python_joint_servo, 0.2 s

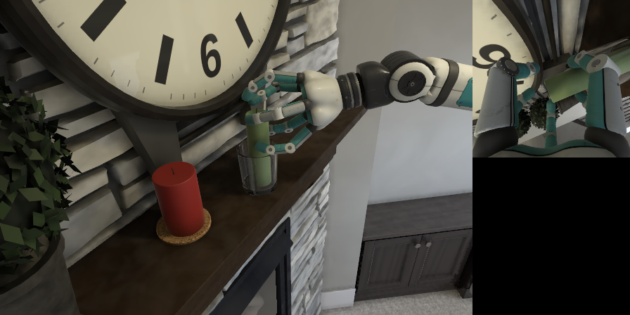R joints 9 2 74 1 27 -108, 730 -105 1744, 96 -15 -23, 8 95 -29, 78, tips 0 -44 146, 53 -18 147, 32 44 146, -25 34 146, -38 -12 146. Torso joints 844. Camera 781 433 1989, -1 -85 -52, -99 7 -10
arm.servo_j([0.160, 0.033, 1.285, 0.017, 0.479, -1.893])
arm.gripper.move(0.078)
arm.move_thumb(0.000, -0.044, 0.146)
arm.move_index(0.053, -0.018, 0.147)
arm.move_middle(0.032, 0.044, 0.146)
arm.move_ring(-0.025, 0.034, 0.146)
arm.move_little(-0.038, -0.012, 0.146)
torso.move(0.844)

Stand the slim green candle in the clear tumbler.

arm.servo_j([0.159, 0.035, 1.275, 0.016, 0.486, -1.893])
arm.gripper.move(0.094)
arm.move_thumb(0.000, -0.052, 0.147)
arm.move_index(0.059, -0.019, 0.147)
arm.move_middle(0.037, 0.050, 0.146)
arm.move_ring(-0.031, 0.041, 0.147)
arm.move_little(-0.049, -0.015, 0.147)
